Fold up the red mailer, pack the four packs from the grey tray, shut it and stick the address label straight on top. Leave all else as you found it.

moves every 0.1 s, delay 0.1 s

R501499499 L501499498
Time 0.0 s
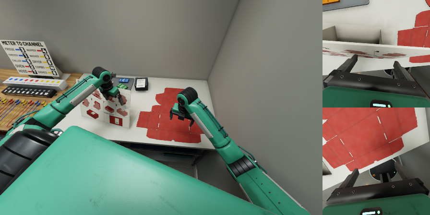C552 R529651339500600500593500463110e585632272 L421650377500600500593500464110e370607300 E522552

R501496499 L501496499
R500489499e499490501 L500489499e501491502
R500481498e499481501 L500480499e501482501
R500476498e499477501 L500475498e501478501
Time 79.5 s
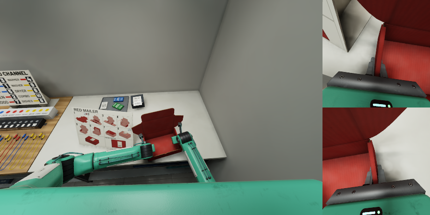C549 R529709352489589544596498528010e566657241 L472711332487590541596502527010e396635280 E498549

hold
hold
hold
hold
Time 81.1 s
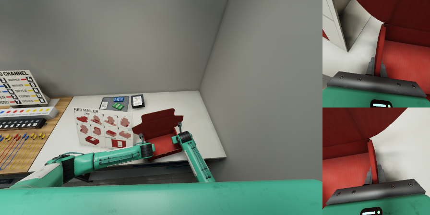C548 R529710353490590543596498528011e566658243 L472711333487591540596502527010e396635281 E498549

R501511501 L499509501e502502499
R501497500502500499504 L500498501503501502513e499499501
R502479495500500500500 L501481496502499501500
R504460488498500501506 L502464490500498499504e491492501
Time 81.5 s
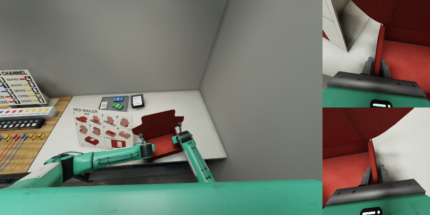C549 R530706349491591540596497528026e566657239 L472707330486591539596503527026e395634279 E498549

R505451480496499501500 L503455483497498497500e490489504
R507453477496499501518 L505455482495498497518
R510460474500499502500 L508460481493499497500
R513466469505499502520 L511463480493499498522
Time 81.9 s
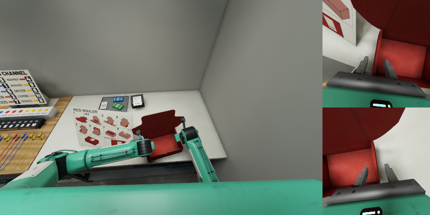C549 R533687341489592537596500529050e570657235 L474689323490594532596500530048e391631281 E498549

R515469464509500503500e514495455 L514465477493500498500e506498507
R515472465510500503500 L514469477493500498500e508499508
R509483477506500502500 L509482485
L504495494498500500500
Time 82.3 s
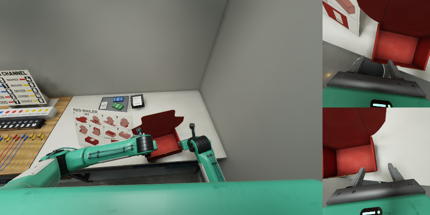C549 R538676328485587548596500530070e575655218 L479676316493597524595500530070e393631284 E498549

R499501500500500500500
hold
B500501499
B498505495
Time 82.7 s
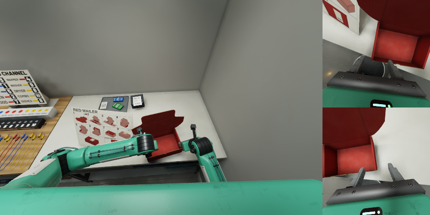C549 R538676328485587548596500530070e575655217 L480676315493597523595500530070e394631283 E498549

R500499497 B495512485
B492520474
B490528463
B487536454
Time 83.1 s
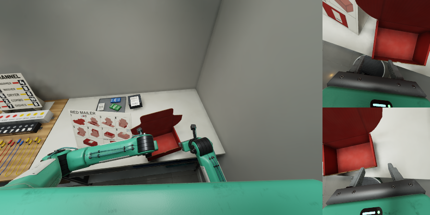C549 R538676328485587547596500530070e574655217 L479676315492597523595501530070e393631283 E498549

B485543445
B483549437
B482554431
B481558426
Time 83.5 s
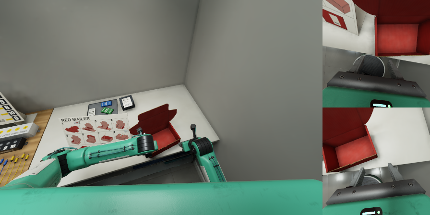C549 R538676328485587548596500530070e577655221 L479676315492597523595500530070e394631281 E498549

B480561422
B480562421
B480562422
B480560423
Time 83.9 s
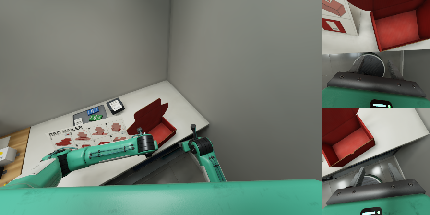C549 R538676328485587548596500530070e578655222 L479676316492597523595500530070e395631282 E498549

B481558426
B482555430
B483549437
B485543444
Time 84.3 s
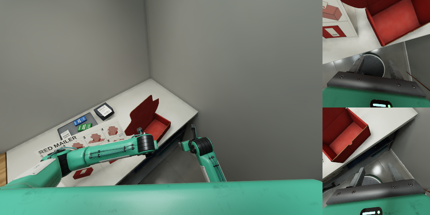C549 R539676328485587548596500530070e576655218 L480676316493597523595500530070e395631284 E498549

B487537453
B489530462
B492521472
B495513483
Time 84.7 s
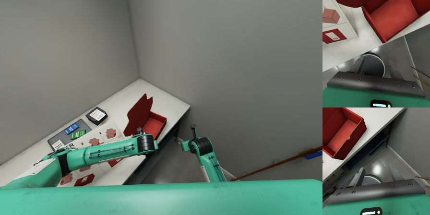C549 R539676328485587548596500530070e576655218 L480677316493597523595500530070e395631284 E498549

hold
hold
B500500500
E510498
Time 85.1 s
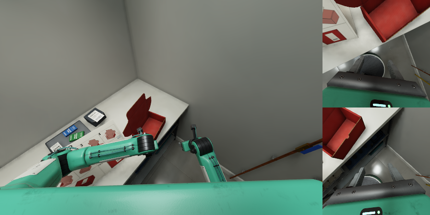C549 R539676328485587548596500530070e575655217 L480677315493597523595500530070e394631283 E498549

E534494
E567489
E598484
E616482
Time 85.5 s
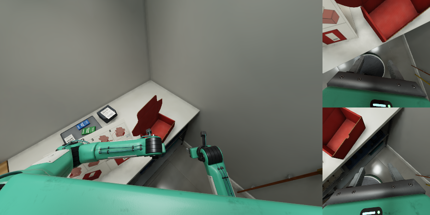C547 R560676316497587550600500507070e570656200 L500677317498597524600500507070e409632306 E512547

E617481
E600484
E567489
hold
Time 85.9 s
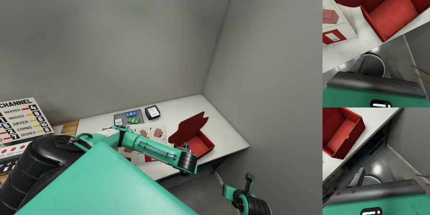C542 R591678282518587546593500463070e550657173 L538679309509597522593500463070e451633338 E537543

hold
hold
hold
hold
hold
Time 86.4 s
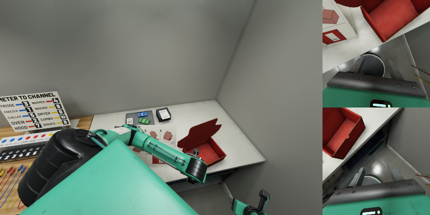C542 R594678277521587545591500458070e547657170 L541679307510597522591500459070e456634340 E540542

R509497509503492500500 L497476501500499500500
R518495518505485500500 L494455505500497500503
R524494522506482500500 L485455515499493500500
R524495522506481500500 L475464526498488499500e476484515
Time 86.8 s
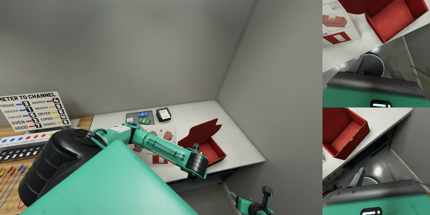C542 R599677283514585552596502472070e555657171 L540667309509597522592500462073e457632342 E540542

R521494521506481500500 L467473533498484499500e464481515
R519493521506482500500 L462479536498482499504e458481511
R520494521506482500500 L461481536497482499500e454480509
R521494521507482500500 L463481536497482499500e455477508
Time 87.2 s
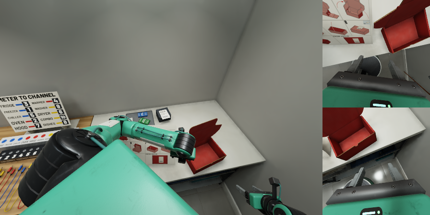C542 R609675294495579561600503504070e579655176 L523654325506598520599496489077e437622348 E540542

R522494520507482500500 L464482536498482500500e456474506
R523494519506482500500 L464482536498482500505e456471504
R522494519506482500500 L464482535498483499500e456468502
R519494518506483500500 L463482535498483499500
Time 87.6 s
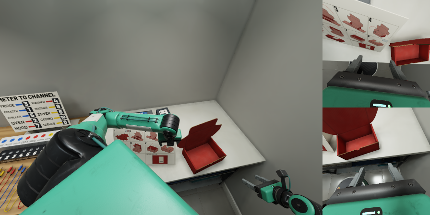C542 R618673302480574565596502528070e590651181 L509648339502598517599495513082e422613350 E540542

R511495510504490500500 L463482535497482499500
L463482536497482499505
L463484536498482499500
R500499498500500500500 L463486536498482500500
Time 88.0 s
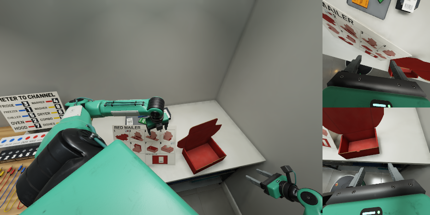C542 R622672306471571565592500540070e598648186 L491639357500599513591494542087e398592347 E540542

L463490537497481500500
L463494537497481499505
L463499537498482499500
L462503537498482499500
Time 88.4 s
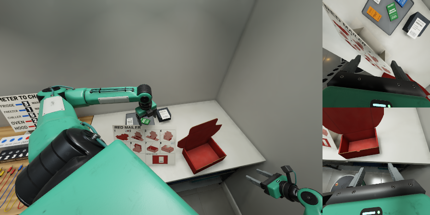C542 R622672306471571565592501540070e598648187 L475637373498600508575496566092e387573343 E540542

L464510535498482499500
L465517533498482499504
L468526531498484499500
L470531529498485499500
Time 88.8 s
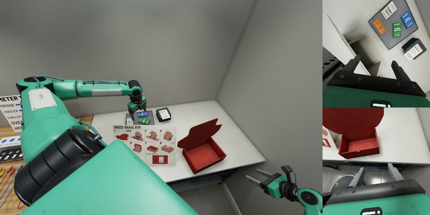C542 R622672306471571565592500540070e599648187 L460644389499600504555497583096e383564341 E540542

L472535527498486499500
L473536526498487500504
L474535524499487500500
L477532521499488500500
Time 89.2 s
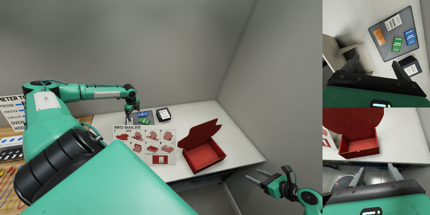C542 R622672306471571565592500540070e599648187 L447660401499600501536500593100e385571341 E540542

L485520513499492500500
L494508505
hold
L501499498501500500500
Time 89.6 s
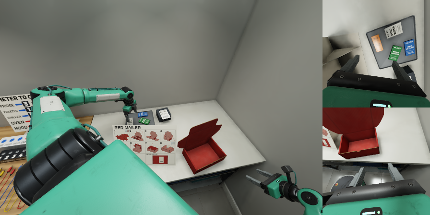C542 R622672305471571565592500540070e599648186 L443666405500600499530501596100e386575341 E540542

L501498498
hold
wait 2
L500498498
R499499498 L500497496
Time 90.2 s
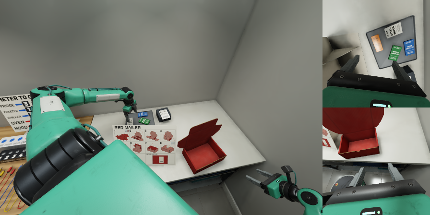C542 R622672306471571565592500540070e599648187 L443666405500600500530500596100e386575341 E540542

L500497496
hold
L500498498
hold
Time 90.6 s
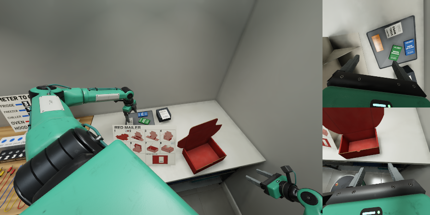C542 R622672305471571565592500540070e599648186 L443665405500600500529500596100e385574341 E540542

L500499499500500500492
L499510500500494502500
L498524501501487505492e510524504
L498532501501484507500
L497533502501483508493
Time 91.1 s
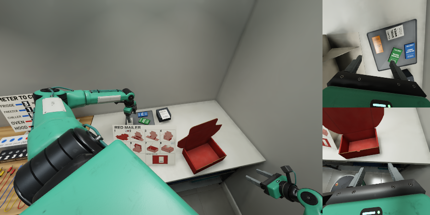C542 R622672306471571565592500540070e599648187 L443671405496600500520501598085e387579342 E540542

L497533501501483508500
L497532501501484507492
L497531501501484507500
L498528501501485506500
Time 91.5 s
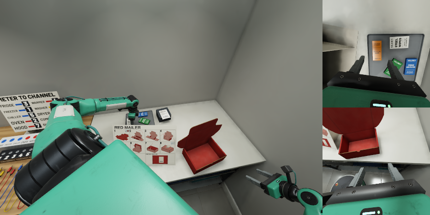C542 R622672305471571565592500540070e598648186 L441688406484599497491501600070e396596343 E540542

L499519500501490504500
L499509499500495503500
L499502499
hold
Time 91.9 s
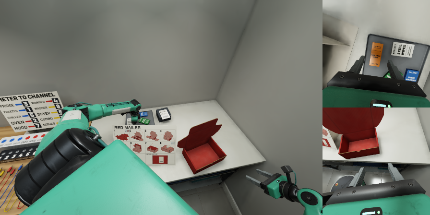C542 R622672305471571565592500540070e598648186 L440695407479598495478501598070e400601343 E540542

hold
L499519499501500500491
L498539500
L498541499
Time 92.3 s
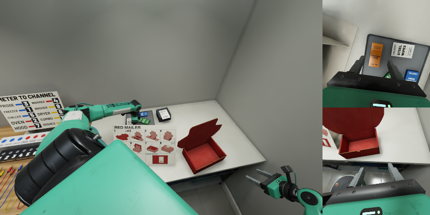C542 R622672306471571565592500540070e599648187 L440701407479598495478500598061e403607343 E540542

L499532500
L500518499
L500507498
L500501498
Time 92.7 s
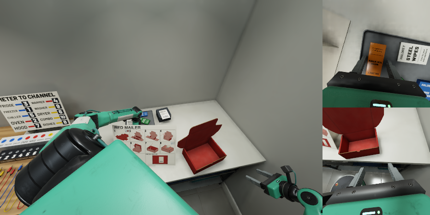C542 R622672305471571565592500540070e598648186 L439713408479598495478500598061e407612342 E540542

hold
hold
L500501498499500500470
hold
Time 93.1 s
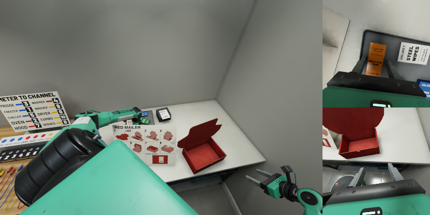C542 R622672306471571565592500540070e598648187 L439713408479598496478499598061e408612342 E540542

hold
hold
hold
hold
L501478496e490485503
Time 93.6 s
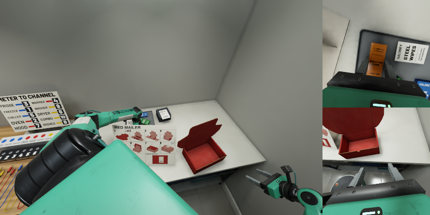C542 R622672306471571565592500540070e598648187 L439713408479598496478499598043e408612342 E540542

L503454495500501500500
L506443493501505500500
L512446487501510500500
L517447483501513500500
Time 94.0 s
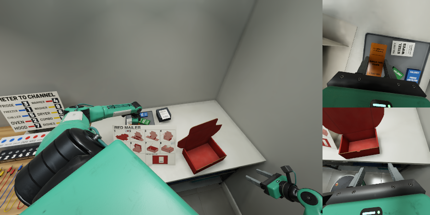C542 R622671305471571565592500540070e599648186 L443693405479598499486498599043e398599343 E540542

L519449481501515500500
L520450480501516501500
L521450480501516501500
L521450480501516500500
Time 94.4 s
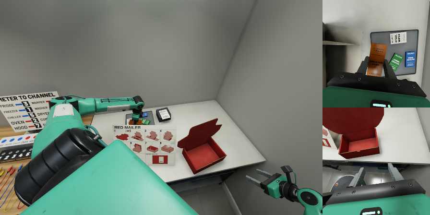C542 R622672305471571565592500540070e598648186 L451672397478597506509496599043e391587343 E540542

L521450480502516500500
L520450480502516501500
L521451480502516501500
L523453478502516501500
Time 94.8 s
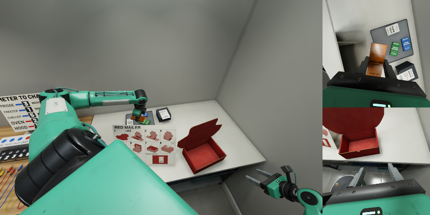C542 R622672306471571565592500540070e598648187 L461651389480597514533493594043e389578344 E540542

L525456475502516500500
L528464469502517500500
L531473464502517500500e511511507
L533486460502515500500e517521509
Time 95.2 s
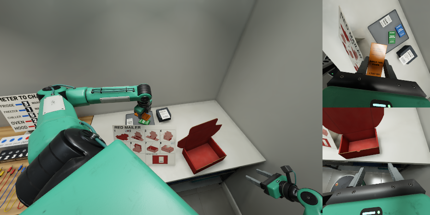C542 R622672306471571565592500540070e598648187 L473635377485596522556490582043e391578346 E540542

L534498458502513500500e523530510
L533509457501512500500
L531517458500510500500
L529524460499508500500
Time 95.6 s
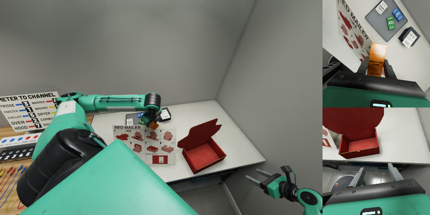C542 R622672306471571565592500540070e598648187 L487639359489596526570489571043e401593349 E540542

L528529461499507500500
L527532463498506499500
L526534463498506499500
L526534464498506500500
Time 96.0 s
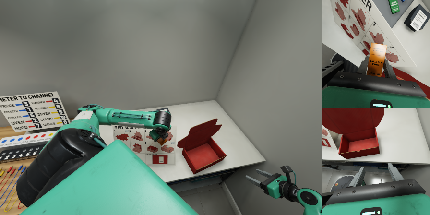C542 R622672306471571565592500540070e598648187 L499653343492596525576490564043e414611347 E540542

L526534463498506500500e531534491
L526534464499506500500e530531490
L526533464499506500500e530530487
L528532466498505500500e531529485
